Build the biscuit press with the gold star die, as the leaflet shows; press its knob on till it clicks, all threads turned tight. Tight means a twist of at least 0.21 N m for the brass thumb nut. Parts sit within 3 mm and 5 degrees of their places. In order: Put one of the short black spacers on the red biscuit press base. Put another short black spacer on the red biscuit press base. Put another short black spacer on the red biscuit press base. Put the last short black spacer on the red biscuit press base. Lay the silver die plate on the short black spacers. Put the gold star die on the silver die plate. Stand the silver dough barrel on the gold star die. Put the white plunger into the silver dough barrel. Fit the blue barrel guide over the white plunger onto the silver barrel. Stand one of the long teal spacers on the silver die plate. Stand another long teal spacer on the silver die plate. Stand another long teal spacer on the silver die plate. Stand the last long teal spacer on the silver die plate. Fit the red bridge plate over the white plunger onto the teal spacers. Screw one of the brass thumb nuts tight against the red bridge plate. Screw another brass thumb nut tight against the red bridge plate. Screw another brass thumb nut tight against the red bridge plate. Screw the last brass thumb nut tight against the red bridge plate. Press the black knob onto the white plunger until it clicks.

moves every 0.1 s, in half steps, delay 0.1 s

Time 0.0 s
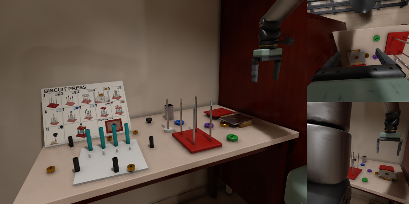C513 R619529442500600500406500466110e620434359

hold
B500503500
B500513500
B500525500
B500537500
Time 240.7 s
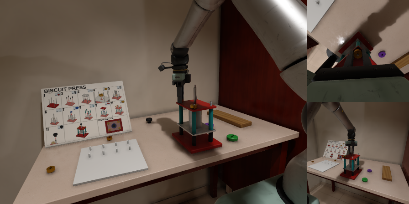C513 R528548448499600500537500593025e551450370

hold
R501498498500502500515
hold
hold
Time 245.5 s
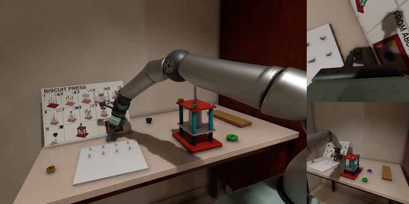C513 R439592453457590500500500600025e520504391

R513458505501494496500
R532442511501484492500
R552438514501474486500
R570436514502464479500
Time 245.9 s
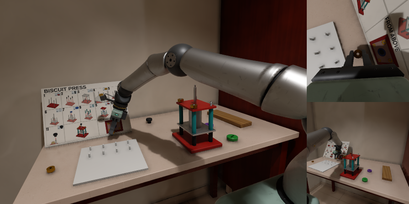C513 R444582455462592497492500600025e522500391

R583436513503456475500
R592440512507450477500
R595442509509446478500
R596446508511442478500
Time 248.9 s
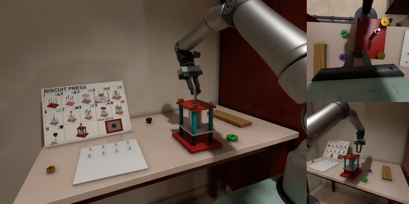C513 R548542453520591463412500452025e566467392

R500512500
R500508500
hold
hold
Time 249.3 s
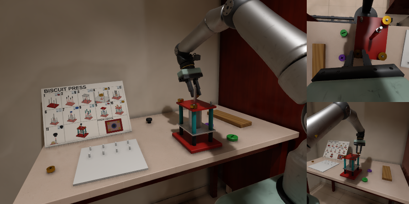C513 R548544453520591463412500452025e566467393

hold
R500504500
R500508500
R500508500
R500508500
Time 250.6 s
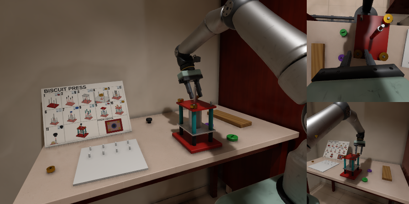C513 R548546453520591463412500452040e566468393

R502500501518434515500
R499500502522416521500e536444452
R498502506519406527500
R499502504514404531500
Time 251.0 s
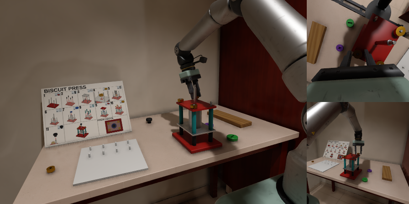C513 R548546454521597488450500413040e573456383

R497506501507404531500
R497506501502402529500
R497504501499400519500
R498502499497398507500
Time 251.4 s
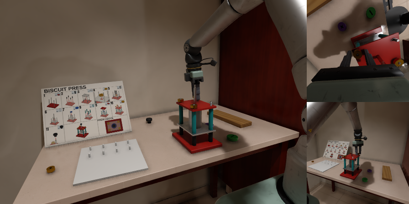C513 R548547454504600500513500401040e583453380

R498502499499396502500
R499500502500398500500
R500500500500398500500e535518514
R500500500500396500500
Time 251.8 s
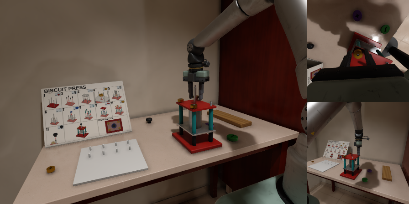C513 R547547454500600501585500447040e592456382

R503502499500398500500
R500500500500398500500
R500500500500410500500
R500500500500432500500
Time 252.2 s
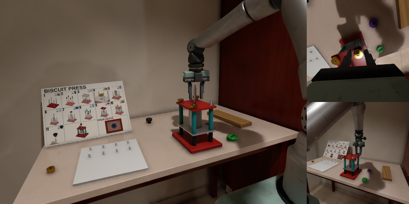C513 R547547454500600500599500513040e597460384

R500502500500458500500
R500500500500482500500
hold
hold
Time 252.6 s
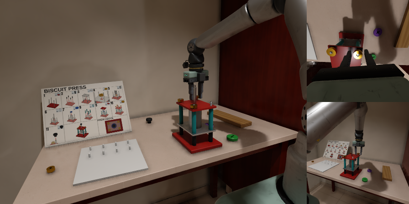C513 R547547454500600500588500547040e600462385

hold
R500500500500500500460
hold
hold
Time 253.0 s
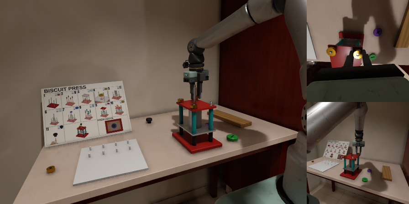C513 R548547454500600500588500547025e600462385

hold
R498500499500520500500
R498500499500556500500
R498500499500584500500
R498500499500600500500
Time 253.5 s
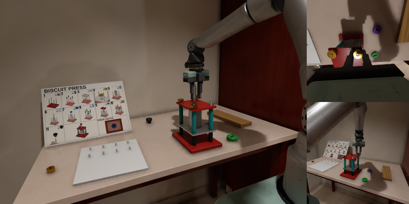C513 R548547454500600500596500528025e598460384

R498500499500606500500
R498500499500608500500
R500500500500608500500e474488490
R500500500500610500500
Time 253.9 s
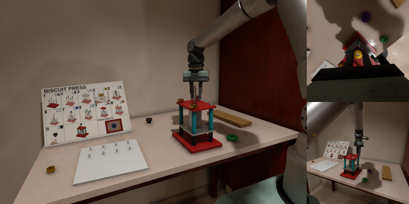C513 R547547454500600501582500443025e590455381

R500500500500610500500
R500500500500608500500
R500500500500608500500
R500500500500610500500
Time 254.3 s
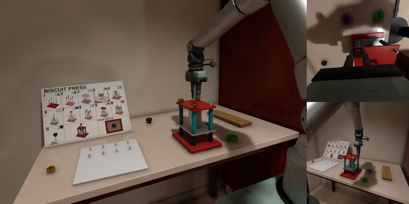C513 R547548454501600500523500403025e585453380

R500500500500610500500
R500500500500610500500
R500500500500608500500
R500500500500608500500
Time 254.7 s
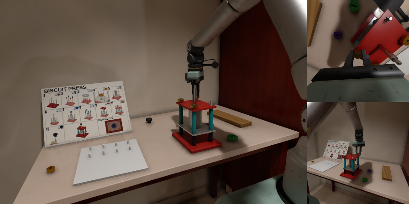C513 R547548454501600500443500418025e578452378

R498500499500610500500
R499500497500610500500e480494492
R499500497500608500500
R499498497500608500500
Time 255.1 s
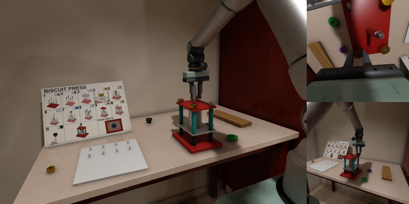C513 R547548454500600499400500497025e571450376

R498498499500608500500
R498498499500610500500
R498498499500610500500
R498498499500608500500
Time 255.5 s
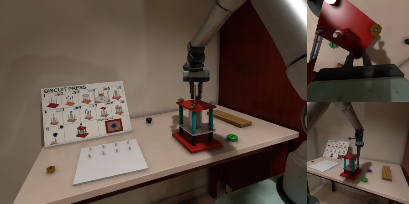C513 R548548454500600499431500572025e566450375

R498498499500608500500
R498498499500608500500
R498498499500610500500
R498498499500610500500e481500495
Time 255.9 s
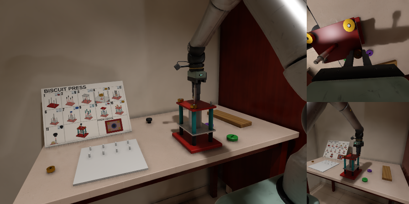C513 R548548454499600500506500600025e560450373

R498498499500608500500
R498498499500608500500
R498498499500604500500
R498498499500594500500
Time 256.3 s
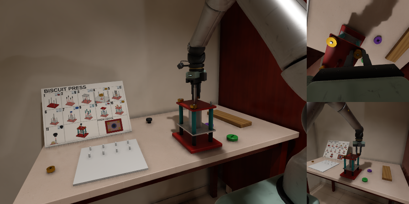C513 R548548454500600500571500570025e556451372

R498498499500568500500
R498498499500532500500
hold
hold
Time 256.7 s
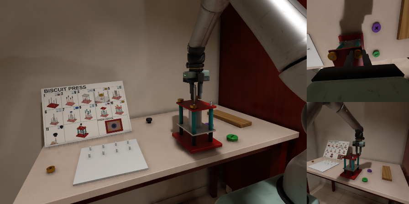C513 R548548454500600500596500526025e552451372

R498498499500498500511
hold
hold
R502500501
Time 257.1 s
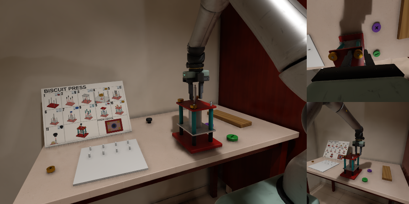C513 R547547454500600501596500526036e552451371

R502500501500496500500
R500502500500484500500
R500504500500468500500
R502502501500450500500
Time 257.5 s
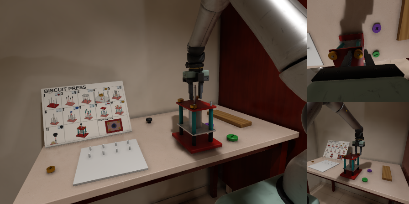C513 R547548454500600501595500532036e553451372

R500500500500436500500
R500500500500418500500
R500500500500400500500
R500500500500392500500
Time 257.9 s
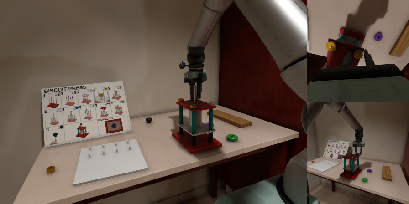C513 R547548454500600500569500573036e556451372

R500500500500390500500
R500500500500392500500
R500500500500392500500e531500508
R500500500500390500500
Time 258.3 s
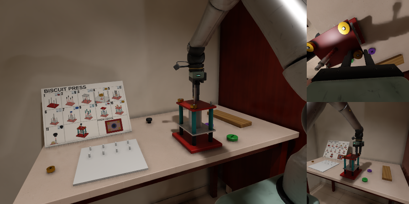C513 R547548454500600500483500598036e563450374

R502500501500392500500
R500500500500392500500
R500500500500390500500
R501500498500390500500
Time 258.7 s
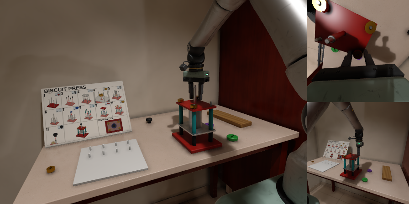C513 R547548454500600500421500562036e568450375

R501500498500392500500
R500502500501392498500
R500502500501390498500
R500500500498392499500
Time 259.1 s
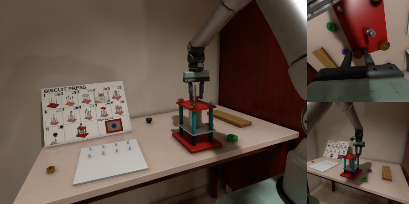C513 R547548454500600500401500483036e573450376

R500500500498392499500e532508511
R500500500500390500500
R500500500500390500500
R500500500500392500500
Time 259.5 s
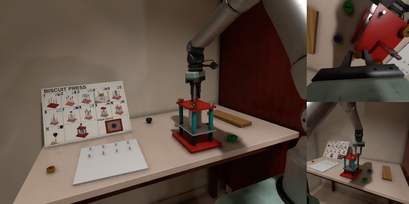C513 R547548454501600500446500416036e579452378

R499500502500392500500
R500500500500392500500
R500500500500390500500
R500500500500390500500
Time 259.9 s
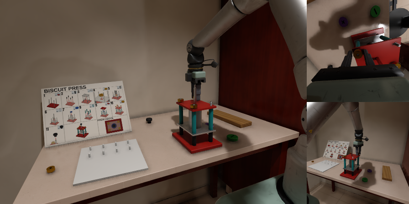C513 R547548454500600500526500403036e585454380

R500500500500392500500
R500500500500392500500e538518513
R500500500500392500500
R500500500500392500500
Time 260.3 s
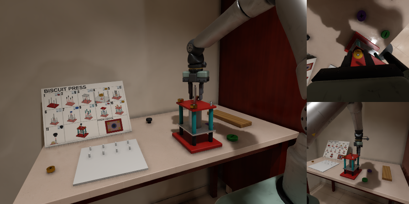C513 R547548454500600500593500464036e594458383

R500500500500394500500
R500502500500410500500
R500502500500430500500
R500500500500460500500
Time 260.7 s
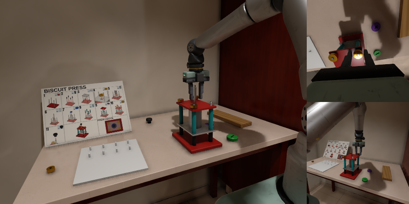C513 R547548454500600500595500530036e599461385

hold
hold
hold
R498500499500500500464
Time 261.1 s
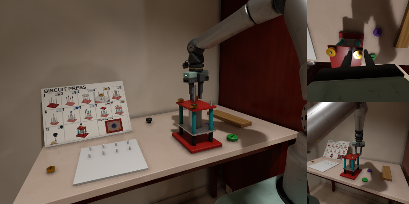C513 R547548454500600500589500546036e600462385

hold
R498500499
hold
R498500499499520502500
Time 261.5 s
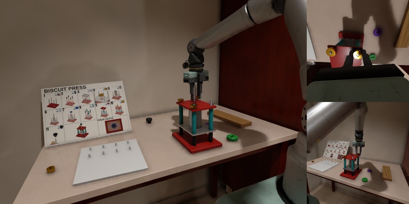C513 R547548454500600501589500546027e600462385

R498500499499554502500
R498500499500582500500
R498500499500600500500
R498500499500608500500
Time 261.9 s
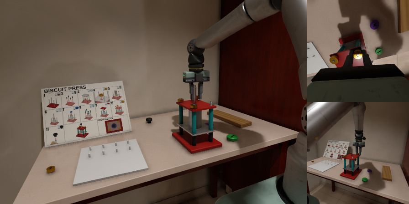C513 R547548454500600501600500502027e597459384

R498500499500610500500
R498500499499608502500e476486490
R498500499499608502500
R498500499500608500500
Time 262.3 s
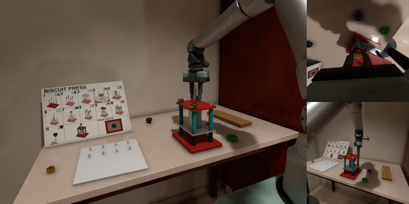C513 R547548454500600500569500427027e590456382

R498500499500610500500
R498500499500610500500
R498500499500610500500
R498500499500610500500
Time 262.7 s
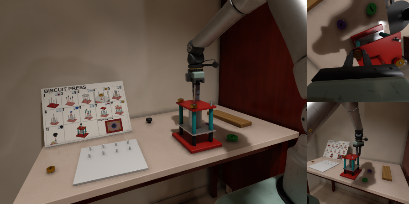C513 R548548454501600500482500402027e582452379

R498500499500608500500
R498500499500608500500
R498498499500610500500
R498498499500610500500e480496492
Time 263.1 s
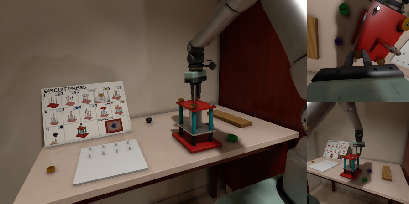C513 R548548454501600500421500439027e577451378

R498498499500608500500
R498498499500608500500
R498498499500610500500
R498498499500610500500
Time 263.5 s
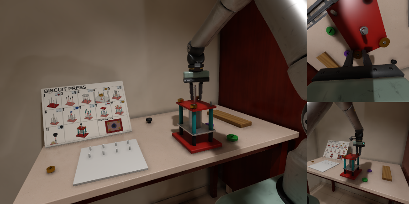C513 R547548454500600499404500528027e570451376

R498498499500608500500
R498498499500608500500
R498498499500610500500
R498498499500610500500
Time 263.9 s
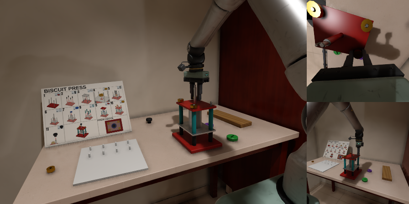C513 R547548454500600499447500585027e566450375

R498498499500608500500
R498498499500608500500
R498498499500610500500e481500495
R498498499500610500500
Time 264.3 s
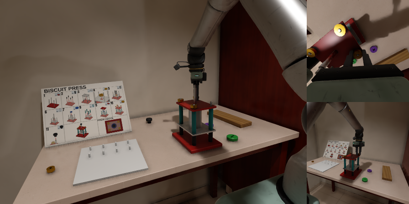C513 R547548454499600500537500593027e559450373

R498498499500608500500
R498498499500602500500
R498498499500594500500
R498498499500568500500
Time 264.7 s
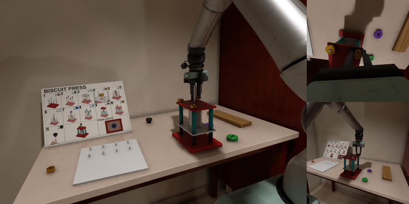C513 R547548454500600500588500548027e555451372

R498498499500532500500
hold
hold
R498498499500498500510
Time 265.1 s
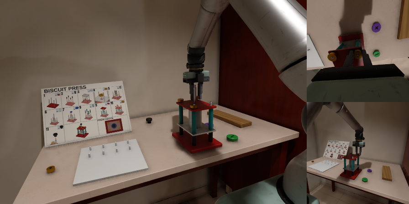C513 R547548454500600500596500526027e552451372

hold
hold
hold
R502500501500494500500
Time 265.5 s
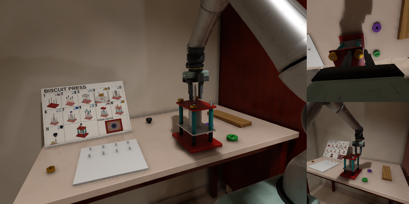C513 R547548454500600500596500527037e552451372

R502500501500464500500
R502500501500430500500
R500500500500408500500
R500500500500396500500
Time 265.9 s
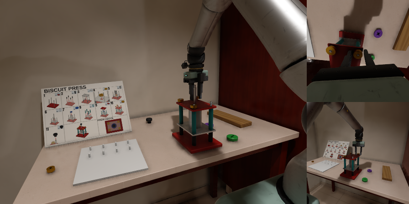C513 R547548454500600500574500567037e556451372

R500500500500392500500
R500500500500392500500
R501500498500390500500
R500500500500390500500
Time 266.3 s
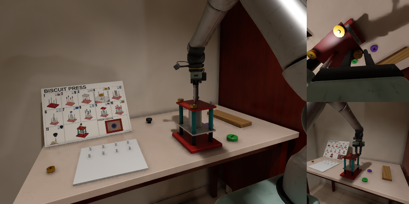C513 R547548454500600500511500599037e560450373

R500500500500390500500e531500508
R500500500500392500500
R500500500500392500500
R498500499500392500500
